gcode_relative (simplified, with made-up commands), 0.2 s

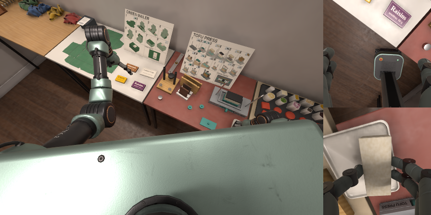R 224 -521 59, -2 -1 -100, 73 68 -2, 39, tips 0 -28 145, 12 28 147, -12 28 147. L 589 193 266, 0 0 -100, 0 -100 0, 126, tips 0 75 145, 12 -74 147, -12 -74 147. Base. Camera 111 -9 832, 39 -4 -92, -11 -99 0

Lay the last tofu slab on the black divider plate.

T1 G91 G1 X34.9 Y2.5 Z24.4 A-0.9 B0.2 C-14.9 S24.0
